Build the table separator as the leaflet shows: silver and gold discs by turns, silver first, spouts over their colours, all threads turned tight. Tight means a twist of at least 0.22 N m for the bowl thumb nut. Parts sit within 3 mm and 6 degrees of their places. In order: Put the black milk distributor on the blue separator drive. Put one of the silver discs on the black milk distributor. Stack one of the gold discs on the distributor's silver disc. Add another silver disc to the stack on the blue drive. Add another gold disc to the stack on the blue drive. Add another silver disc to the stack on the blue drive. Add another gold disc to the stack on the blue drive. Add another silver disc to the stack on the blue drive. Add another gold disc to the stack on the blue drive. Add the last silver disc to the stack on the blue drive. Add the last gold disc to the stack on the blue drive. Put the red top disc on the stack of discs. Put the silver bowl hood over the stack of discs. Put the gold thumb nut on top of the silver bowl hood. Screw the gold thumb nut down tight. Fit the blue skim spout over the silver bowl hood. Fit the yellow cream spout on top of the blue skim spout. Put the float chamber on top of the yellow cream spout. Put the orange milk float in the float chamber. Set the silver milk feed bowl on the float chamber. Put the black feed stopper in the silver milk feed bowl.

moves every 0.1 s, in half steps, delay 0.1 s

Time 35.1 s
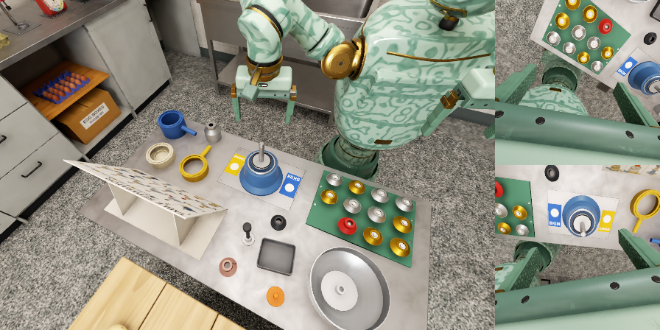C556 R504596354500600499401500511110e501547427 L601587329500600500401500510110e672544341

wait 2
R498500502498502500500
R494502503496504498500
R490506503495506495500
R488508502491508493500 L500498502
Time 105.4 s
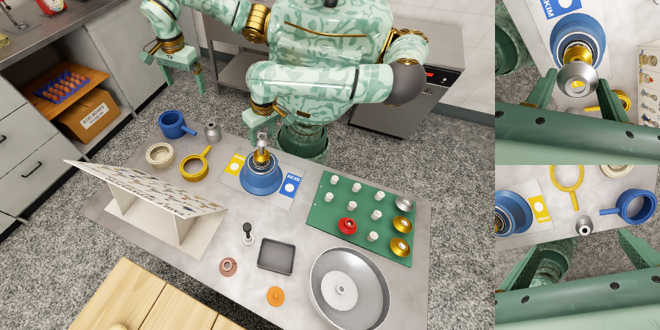C556 R446607403500600500410500543110e434561474 L505633368500600500418500443057e577574355

hold
hold
L502524502
L500544502
L500542502
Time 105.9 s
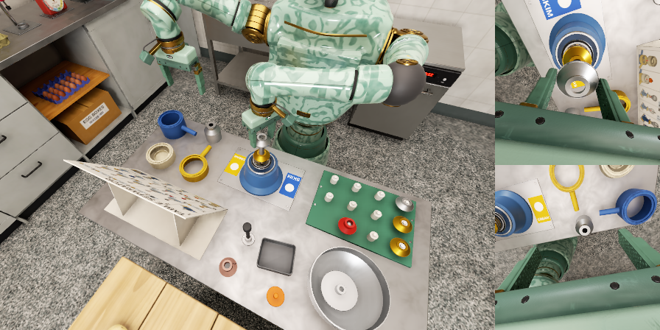C556 R446607403500600500410500543110e434561474 L505635368500600500418500443057e576575355

L500528502
L500532500
L500540500
L500546500
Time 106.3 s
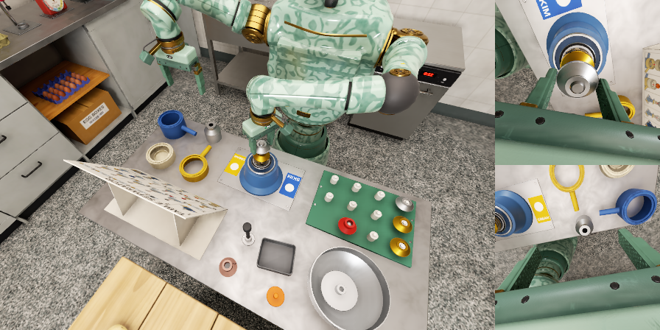C556 R446607403500600500410500543110e434561474 L505644368500600500418500443057e576580354

L502542502
L502526502
hold
hold
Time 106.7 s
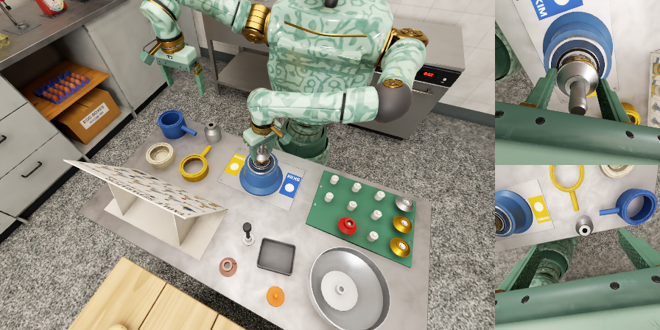C556 R446607403500600500410500543110e434561474 L505652368500600500418500443057e575585354

hold
L500498500500500500516
hold
hold
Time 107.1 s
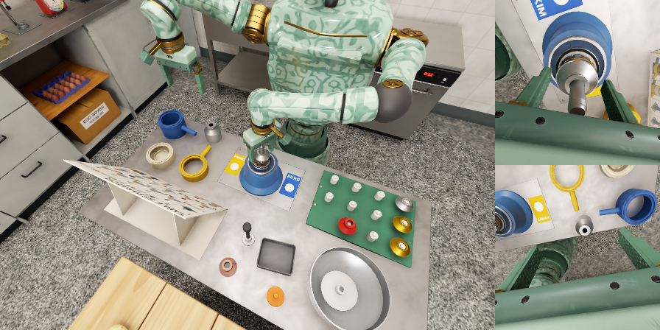C556 R446607403500600500410500543110e434561474 L505652368500600500418500443073e575585354

L502500502
L502482502
L502450500
L502422500
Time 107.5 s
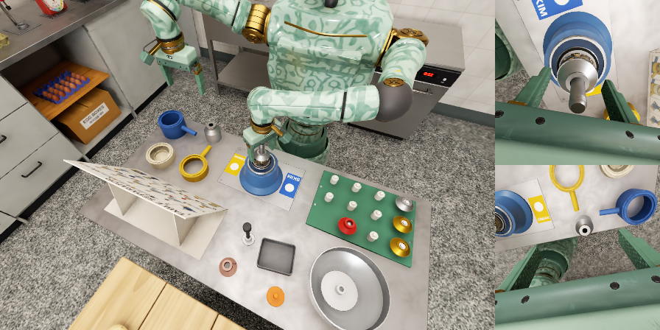C556 R446607403500600500410500543110e434561474 L505651368500600500418500443073e575584354

L504404499
L523416491
L558448475500504500500
L583480462500508500500
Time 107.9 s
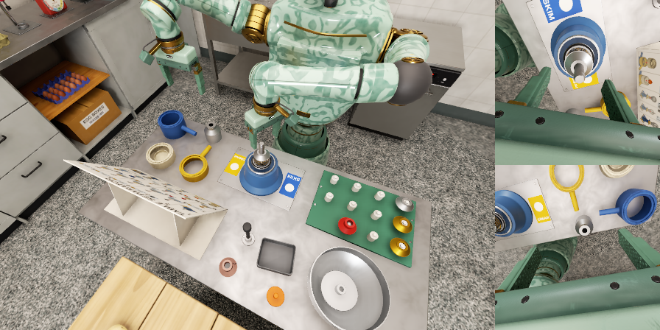C556 R446607403500600500410500543110e434561474 L509632367500600500418499443073e579573354

L596502456500510498500
L596516456500510498500
L594526457500510498500
L594534459500512498500
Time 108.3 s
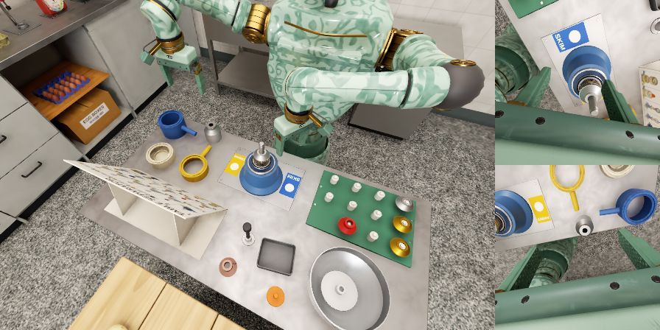C556 R446607403500600500410500543110e434561474 L529633357499600499414499449073e598571348

L594538457500514498500
L592538459500512498500
L592538459500512500500
L592536461500514500500
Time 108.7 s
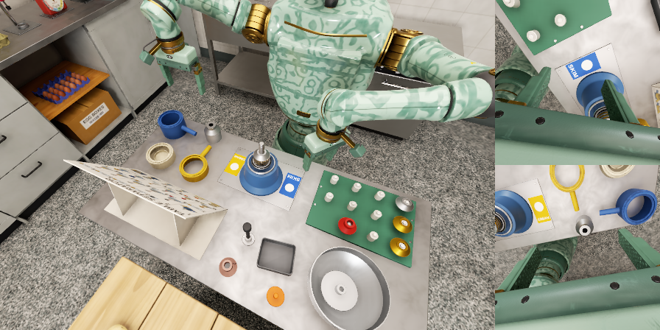C556 R446607403500600500410500543110e434561474 L549641348500600500409499458073e618575345

L590536461500514498500
L590538459500512498500
L590538459500512498500
L592536459500512498500
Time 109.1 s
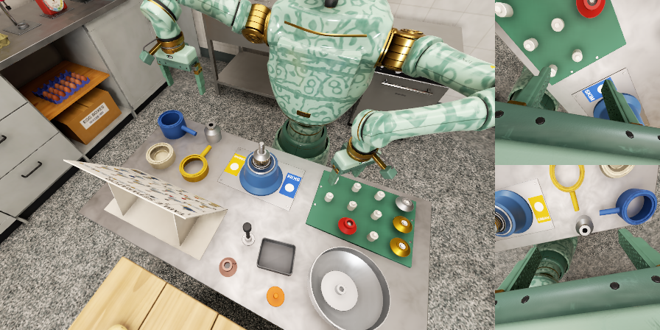C556 R446607403500600500410500543110e434561474 L568649339499600500406500467073e637580348

L590536459500512500500
L590536459498512500500
L590536461498510498500
L590536461500510498500
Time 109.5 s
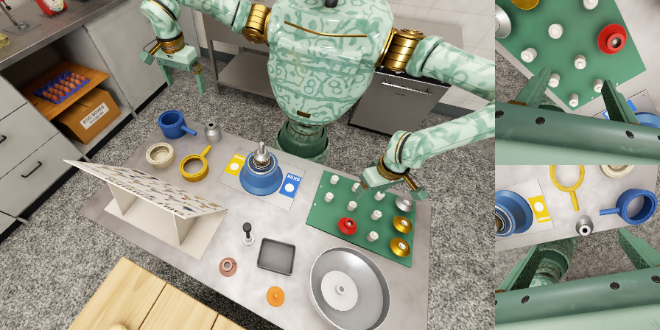C556 R446607403500600500410500543110e434561474 L588657330500600500403500476073e653584354

L590536459500508500500
L590536459
L590536459
L579546464
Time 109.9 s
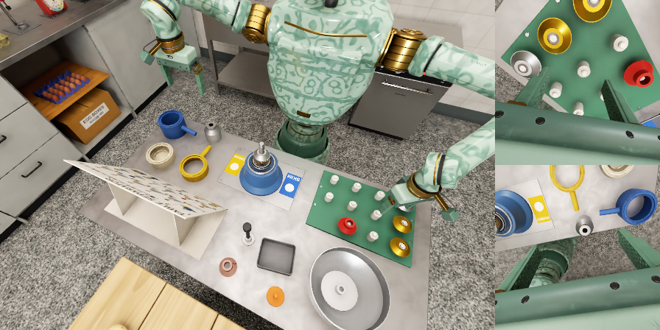C556 R446607403500600500410500543110e434561474 L608665321499600501402499481073e664589361

L560564471
L536568484
L515562494
L500542498
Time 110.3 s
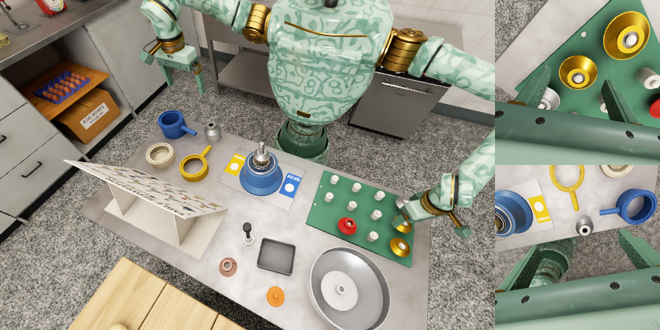C556 R446607403500600500410500543110e434561474 L619677316500600501402500481073e666594363

L498518502
L500502502498500500500
hold
hold
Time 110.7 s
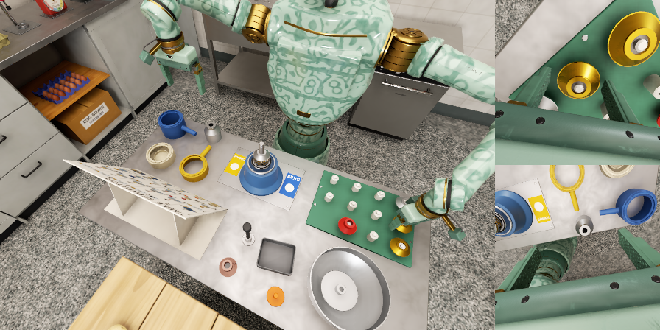C556 R446607403500600500410500543110e434561474 L620683316500600500402500481073e665595362

L500498500500500500460
L500498500500500500460
L500498500500500500460
L500500500500500500490
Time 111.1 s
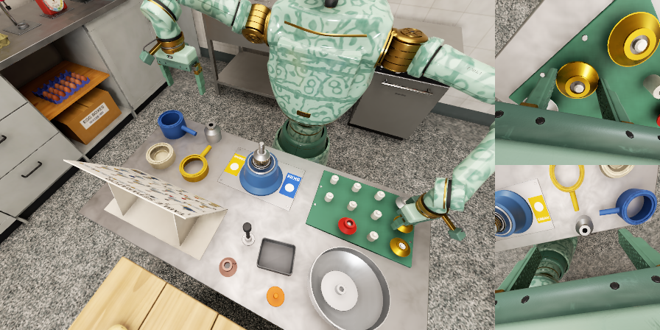C556 R446607403500600500410500543110e434561474 L620683316500600500402500481056e665595362

L500482502500500500490
L498450502500500500490
L483432508
L455434523
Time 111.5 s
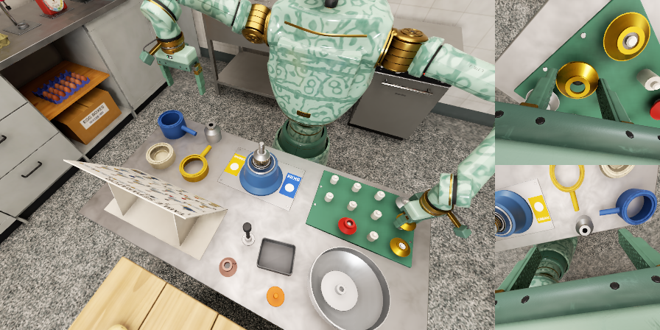C556 R446607403500600500410500543110e434561474 L619676316500600500402500481056e667594363

L431444534e480474483
L417454538
L410460541
L410462543
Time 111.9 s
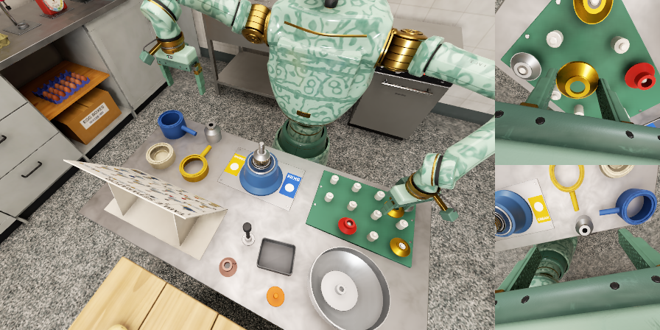C556 R446607403500600500410500543110e434561474 L603664323500600500402500481056e663589360

L412464541
L412464543
L410464543
L410462541
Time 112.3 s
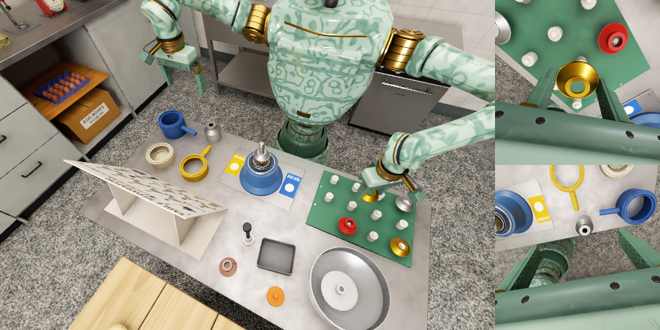C556 R446607403500600500410500543110e434561474 L584657332500600500402500481056e653585353

L412462541
L412464541
L412464541
L410464541
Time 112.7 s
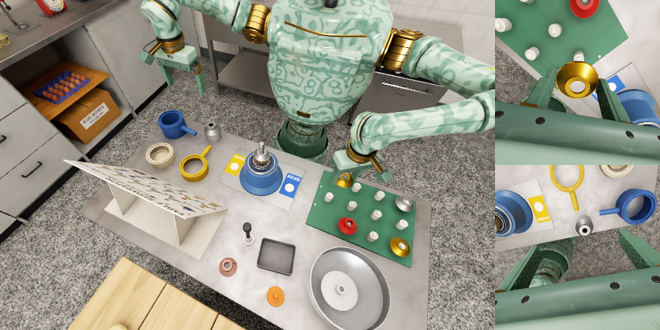C556 R446607403500600500410500543110e434561474 L564649341501600500402500481056e637581347

L410462543
L412462543
L412464543
L412464541
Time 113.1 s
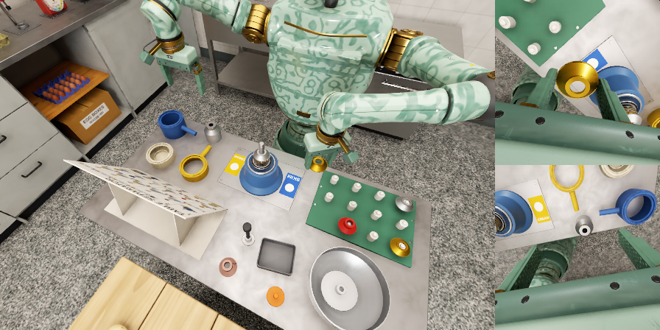C556 R446607403500600500410500543110e434561474 L547642349500600500402500481056e618576345

L410466541
L408470543
L408480545
L408488543
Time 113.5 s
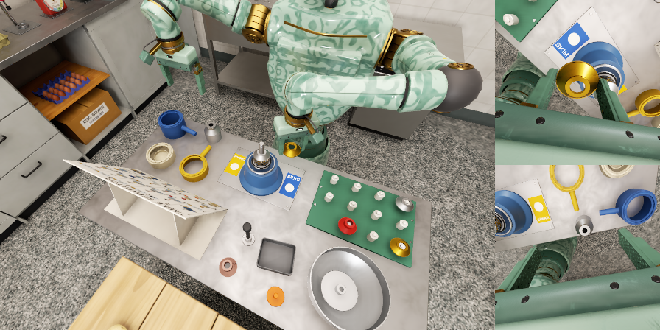C556 R446607403500600500410500543110e434561474 L524634359501600500402501481056e598573347

L414498540
L425504535
L449506524
L479502509
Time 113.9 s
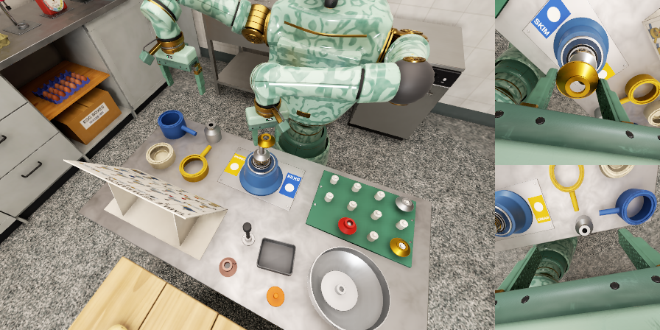C556 R446607403500600500410500543110e434561474 L508634367501600500402501481056e579573354

hold
L502500498
hold
L500512500
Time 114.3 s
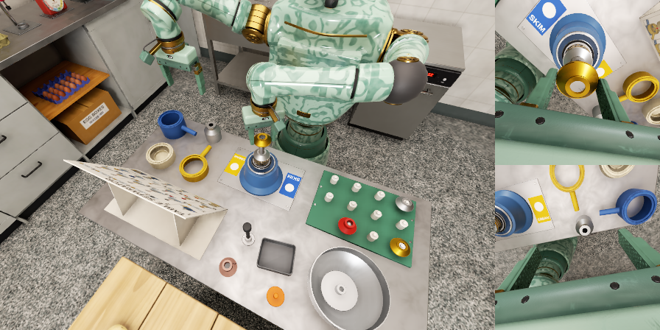C556 R446607403500600500410500543110e434561474 L505634368500600500402500481056e577573356

L500532500
L502540498
L502532498
L500528500
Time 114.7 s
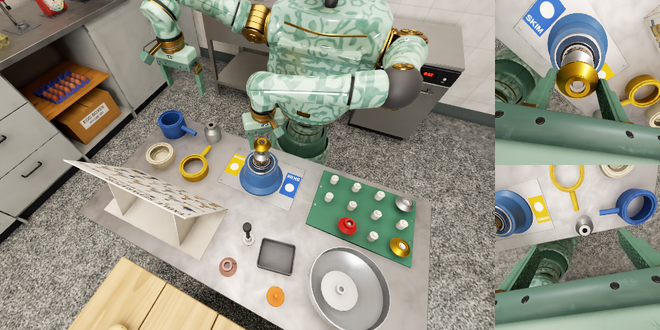C556 R446607403500600500410500543110e434561474 L505641368500600500402500481056e576576355

L500532502
L502540500
L502542500
L500534500
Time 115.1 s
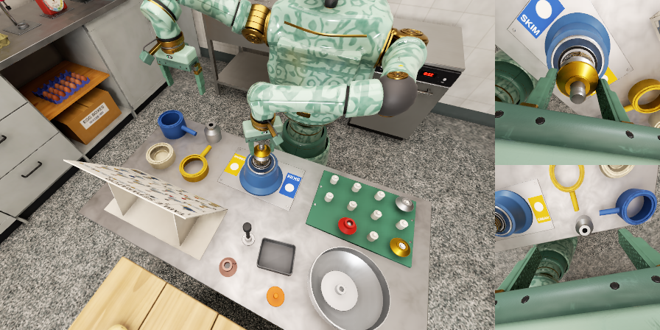C556 R446607403500600500410500543110e434561474 L505647368500600500402500481056e576581354

hold
L502502502
hold
hold
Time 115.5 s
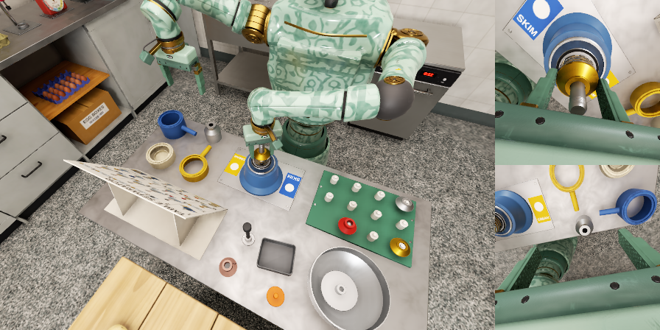C556 R446607403500600500410500543110e434561474 L505652368500600499402500481056e575583354

L500500500502500500517
hold
hold
hold
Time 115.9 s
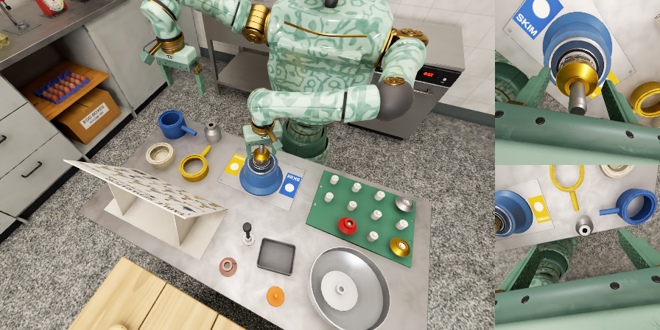C556 R446607403500600500410500543110e434561474 L505652368500600500402500481073e575584354

L502490502
L502462500
L502432500
L504410500
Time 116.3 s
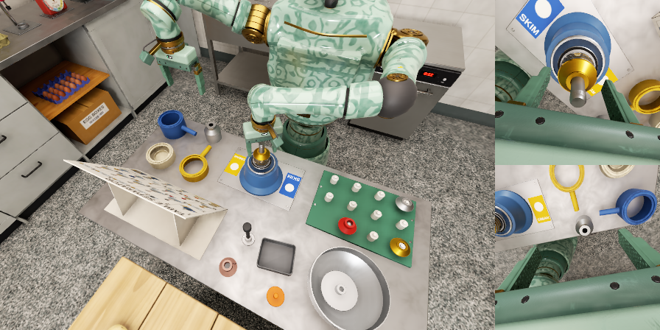C556 R446607403500600500410500543110e434561474 L505648368500600500402500481073e576582354

L517408496
L550438486
L584474476498496498500
L600500472500494498500
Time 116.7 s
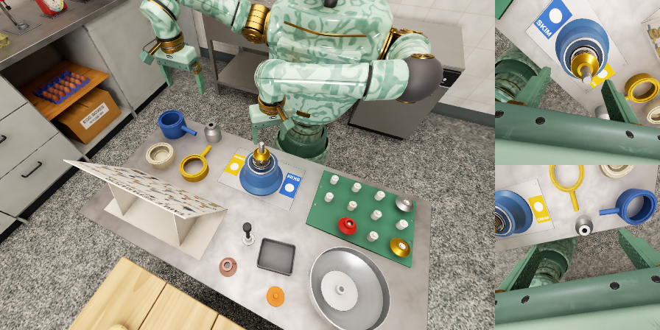C556 R446607403500600500410500543110e434561474 L513631366499600500402499480073e582571353

L604514473500492498500
L602524475500492498500
L600530472500492500500
L600536472500490500500
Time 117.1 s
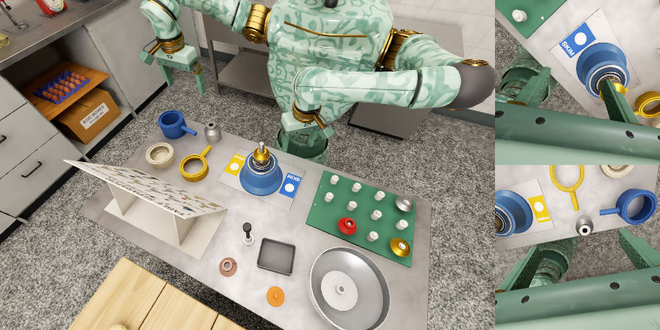C556 R446607403500600500410500543110e434561474 L534634360499600500403499475073e603571347

L600538474500490498500
L598538476500490498500
L596540474500490498500
L596540474500490498500
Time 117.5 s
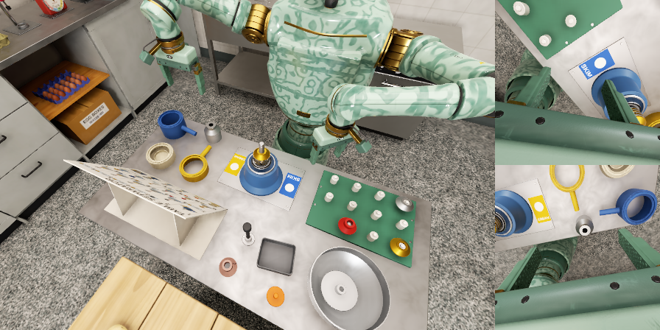C556 R446607403500600500410500543110e434561474 L556642354499600500405499468073e625575346

L598538474500488498500
L598536474500488498500
L598538474500490498500
L598538474500492498500
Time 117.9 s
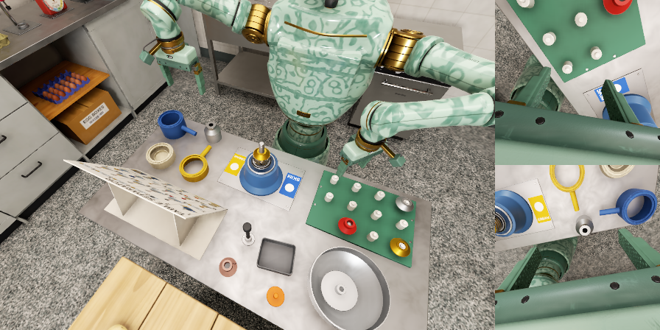C556 R446607403500600500410500543110e434561474 L577650348500600500408500460073e646581351

L598538474500492498500
L598538474500492500500
L598538474498492500500
L598538474498492498500
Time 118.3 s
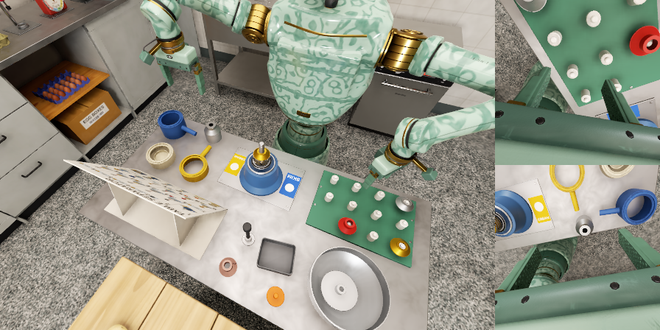C556 R446607403500600500410500543110e434561474 L595657343499600500411499455073e664588361

L598538474
L598538472500498498500
L592542475
L573556479
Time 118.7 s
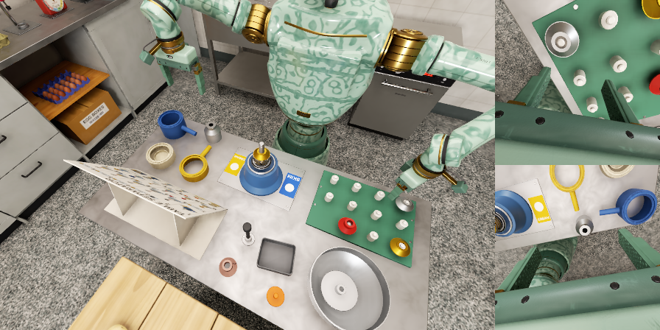C556 R446607403500600500410500543110e434561474 L616666337499600500412500452073e677594374

L552570484
L527566493
L508552499
L500528500
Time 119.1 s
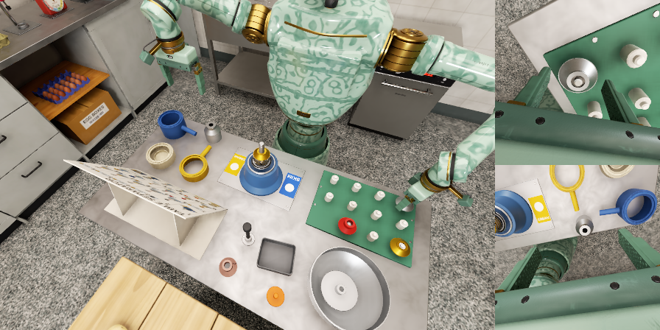C556 R446607403500600500410500543110e434561474 L628680334500600501412500452073e679596377

hold
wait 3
L500500502500500500460
L500500502500500500460
L502500500500500500460
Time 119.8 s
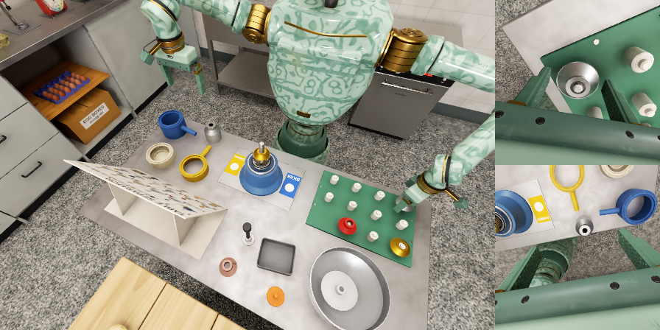C556 R446607403500600500410500543110e434561474 L628683334500600500412500452073e678597376

hold
L500498500500500500460
L500498502500500500490
L500492502500500500490
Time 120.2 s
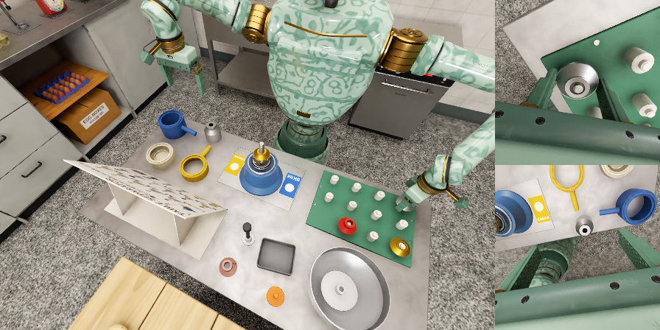C556 R446607403500600500410500543110e434561474 L628683334500600500412500452057e678597376

L498464500500500500490
L490436503
L460432511
L431440520
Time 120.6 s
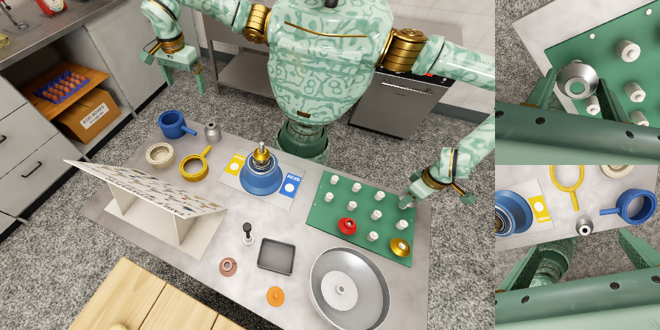C556 R446607403500600500410500543110e434561474 L627676334500600500412500452057e679596378

L412452525
L406458526
L404462528
L404464528e443474442
